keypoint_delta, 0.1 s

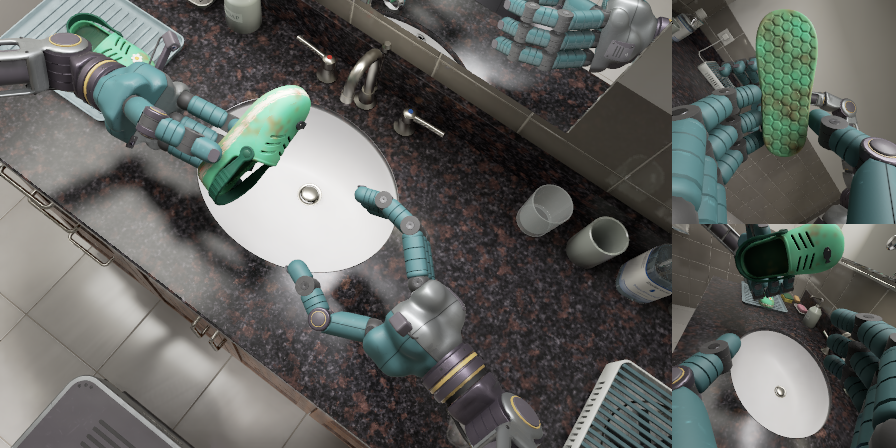R 82 820 280, -61 14 78, 70 -37 61, 123, tips 0 -77 232, 37 74 234, 0 74 234, -37 74 234. L -92 760 386, 79 -22 -57, -45 -85 -29, 61, tips 0 47 232, 37 -42 235, 0 -42 235, -37 -39 234. Camera 1911, 9 93 35, 100 -9 0

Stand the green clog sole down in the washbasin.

R486498521488490480481479496t500499500i500501500m500501500r500501500 L501501499513503519483491478t500483496i500509498m500510497r500508498
